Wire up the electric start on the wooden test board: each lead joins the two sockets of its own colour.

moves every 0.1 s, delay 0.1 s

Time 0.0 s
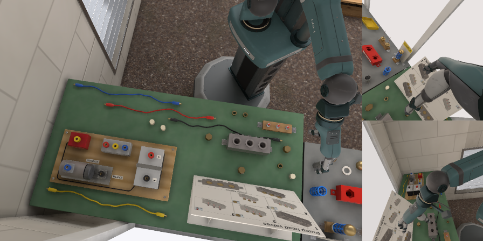C573 R601704288501600500509500400096t515488623i521606624m504606625e586648405

hold
Rm500498500
Ri498500500m500481499
Ri496500500m500456485
Ri495500500m501444462
Rm502457456
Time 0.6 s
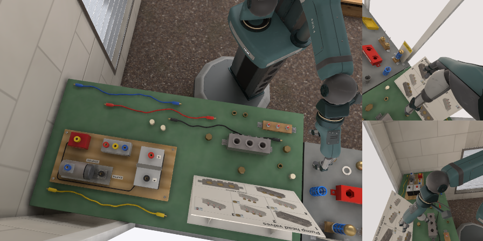C573 R601704288501600500509500400087t515488623i519605624m504574618e586648405

Ri498500500m502480467
Rm501495486
Rm501498493
Rm500500495
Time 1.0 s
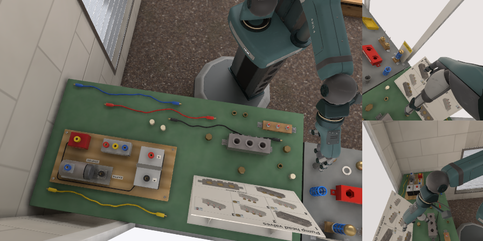C573 R601704288501600500509500400071t515488623i516605624m506543579e586648405

R500497500
R500490500e500491500
R500482500e500482500
R500476501e500477500
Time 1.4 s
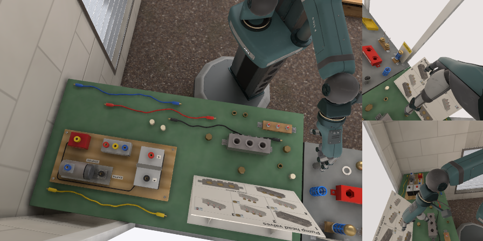C573 R601703288501600500509500400072t515488623i516605624m506543574e586647405

R500475501e500478500
R500477500e500479500
R500484500e500479500
R500493500e500486500
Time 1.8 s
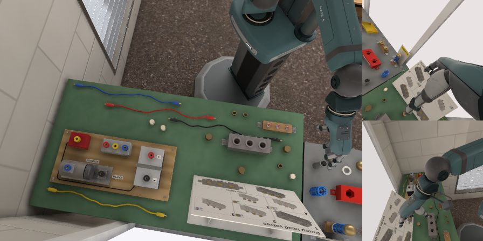C573 R601691288501600500509500400072t515488623i516605624m506544574e586637405

hold
hold
hold
hold
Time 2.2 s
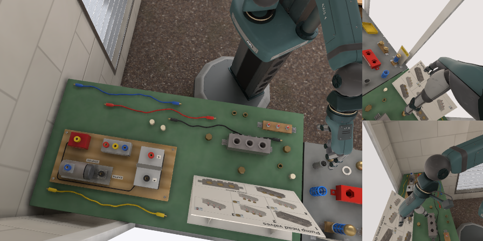C573 R601691288501600500509500400072t515488623i516605624m506544574e586634405

hold
B505500498
B513500494
R498500500 B522500489
B531500484
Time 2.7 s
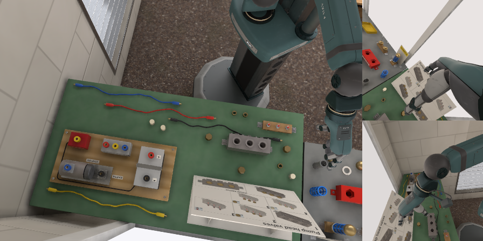C573 R599690287501600500508500400072t515488623i516605624m506544574e583634404

B540499479
R499499500 B547499475
R497500499 B554499473
B560498472
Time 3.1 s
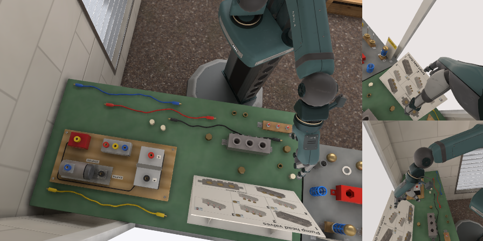C573 R579691282501600500503500400072t515488623i516605624m506544574e566634398

B565498468
B568498467
B571498466
B572497464
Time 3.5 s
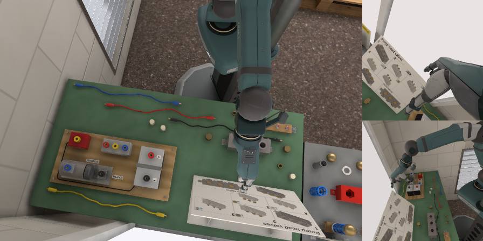C573 R535691273501600500493500400072t515488623i516605624m506544574e537634390

B572497464
B571498466
R500499501 B569498468
B566498468
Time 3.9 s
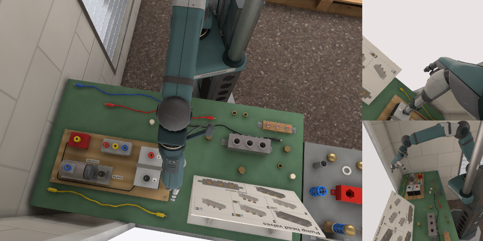C573 R489691268501600500483500401072t515488623i516605624m506544574e504634385

B560498470
B554498474
B547499477
B540499481
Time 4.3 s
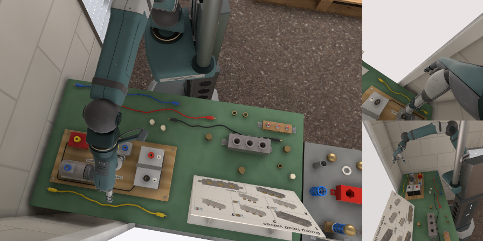C573 R449691268501600500474500403072t515488623i516605624m506544574e475634383

B532499485
R502500500 B523499488
B513499494
hold
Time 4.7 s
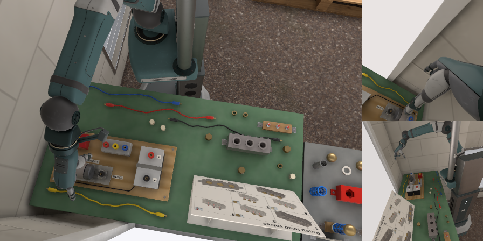C573 R427691270501600500470500405072t515488623i516605624m506544574e459634383

R502499501
hold
hold
hold
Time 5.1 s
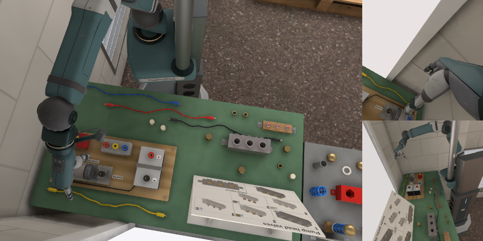C573 R427690270501600500469500405072t515488623i516605624m506544574e458634383

hold
hold
B500500503
B500500514
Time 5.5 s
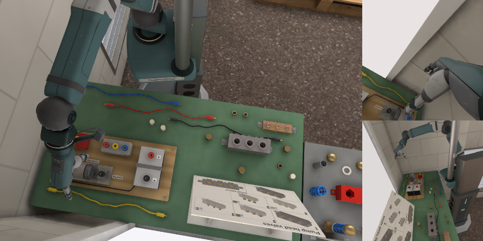C573 R427691270501600500469500405072t515488623i516605624m506544574e457634383

B500500532
R502500500 B500500548
B500500556
R501500500 B500500554
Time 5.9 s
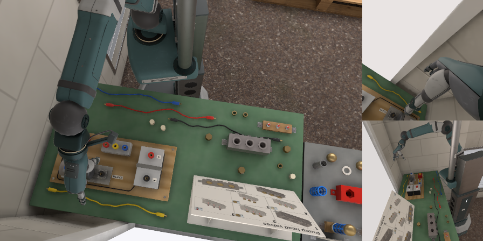C573 R439691266501600500477500403072t515488623i516605624m506544574e461634381

B500500541
B500500521
R498499500
hold
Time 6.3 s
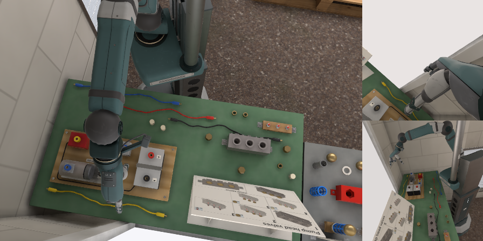C573 R458691262501600500489500401072t515488623i516605624m506544574e466634379

R499500501
hold
hold
R504509508503496502500t500502501i499498501
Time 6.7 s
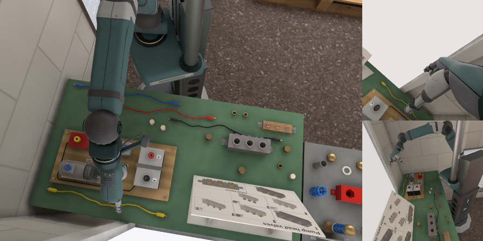C573 R457691262501600500489500401072t515488623i516605624m506544574e465634379

R508519516506492505500t500512501i499489501
R511523520508488507500i500489501
R511523520510485508500t500512501i500486497
R511525520512482508500t500508499i500487489
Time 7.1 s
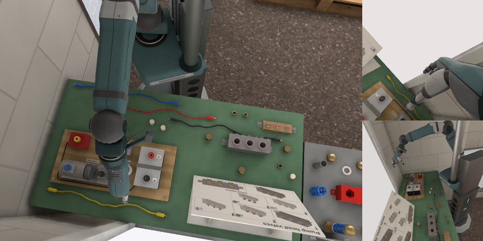C573 R460697267495600507499507400059t515496625i515596625m506544574e466633380

R512526521513480509500t500504498i501486483
R513526522513479508500t500506494i501489486
R513526522513479508500t500510486i501490492
R512525521512479506500t500511484i501490498
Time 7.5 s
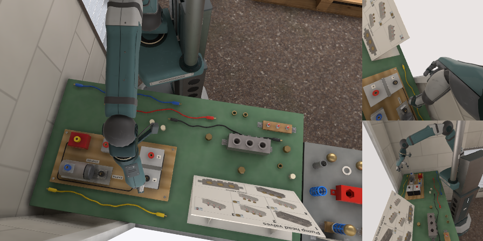C573 R464707276480596521525526407041t515505623i516578610m506544574e468634379

R512525521511481505500t501510487i501495500
R511524521509484504500t501510493i501495500
R510522520507486503500t501509497
R506513512504492502500t500504499
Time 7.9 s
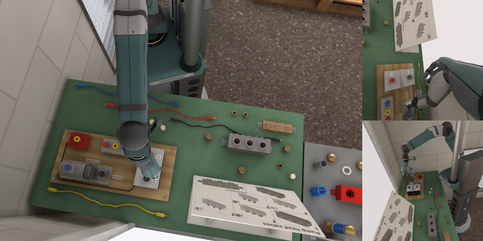C573 R469718285465590528546542422023t516518607i517570608m506544574e470635377

R503504504
R501500501501500500500t500501500
Rt501503500
Rt501504500
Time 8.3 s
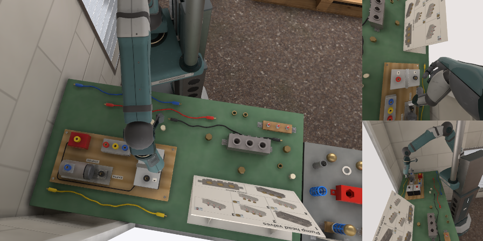C573 R470721288462588529551546427017t516523606i518568608m506543574e470635377

R501501501500499500500t500502499i500496499m500500499
R504509508502495501500i500498499m500500499
R508518515504491502500t500505499i501494498m500500498
R510523520507486502500t500500501i500502501m500500501
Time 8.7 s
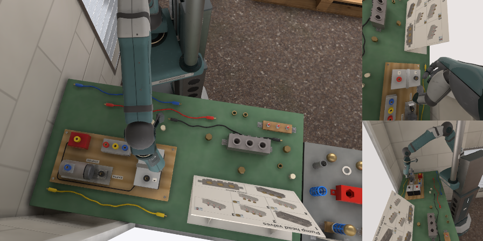C573 R471723290461587529553547429013t517526606i518565607m506543573e471635377

R511524521509482503500
R512526522511478503500
R512527523513475503500
R512527524514473502500
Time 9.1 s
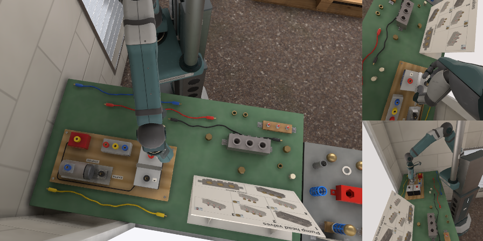C573 R475733298451582528567556451013t517527606i518567608m506543574e473636375

R512527525515472501500
R511527525515471500500
R510526524516471499500
R510525523516471498500
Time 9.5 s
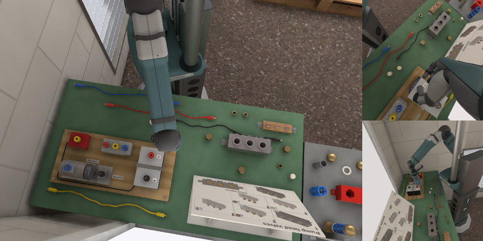C573 R480744308439576522577563494013t517527607i518567608m506543574e477640369

R510525522516472497500
R509525523517472497500
R509525523518472496500
R509526523518473495500
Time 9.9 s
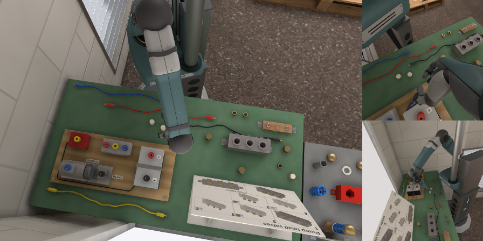C573 R485754317435575513572556540013t517527607i518567608m506543574e483645363

R509526523518473494500
R508526523518474493500
R508526523518476493500
R508527521517478493500
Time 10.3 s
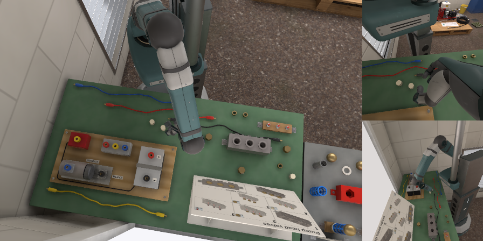C573 R490766327438578507553534578014t517527607i518567608m506543574e489653357

R508527520516480493500
R506527517514483494500
R505528514512486494500
R503527510509491496500
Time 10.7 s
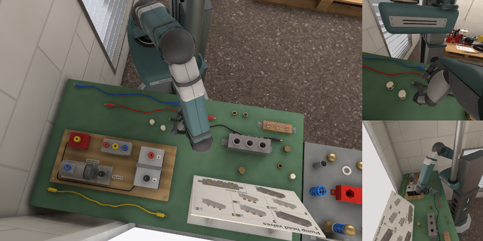C573 R493776334444582508531512594014t517527607i518567608m506543574e497662352

R502524507505495498500
R501514503
R500505501500499499500
hold
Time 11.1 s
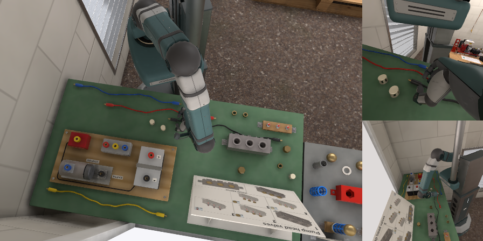C573 R495787338447584511520500598014t517527607i518567608m506543574e500670348

hold
R494502503500502501500
R489506507500504501500
R488510508500504501500
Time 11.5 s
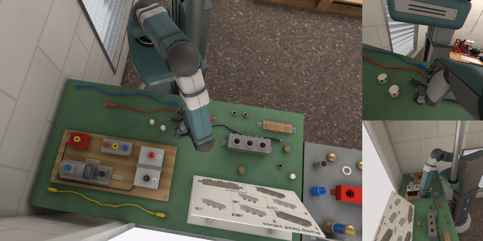C573 R494787339447584511521500598014t517527607i518567608m506543574e500670348

R491512506500503501500
R495512504
R498510502
R499506500
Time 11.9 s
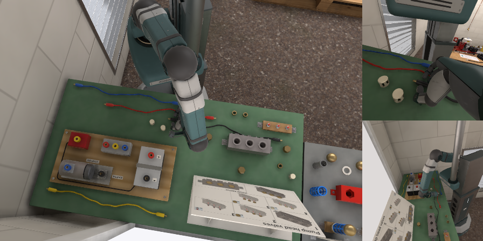C573 R491792342446583514525500597014t517527607i518567608m506543574e498673346

hold
hold
Rt500504500i500496500
R500501501t500505500i500495500
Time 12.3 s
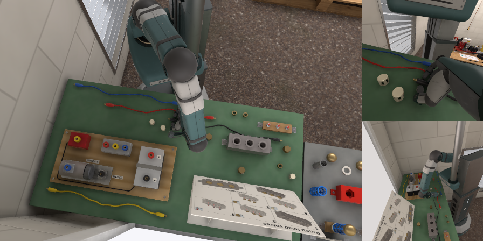C573 R490793341446583514525500597013t517527607i518567608m506543573e498674345

Ri500495500
Rt501503500i501495500
Ri501495500
Ri501495500
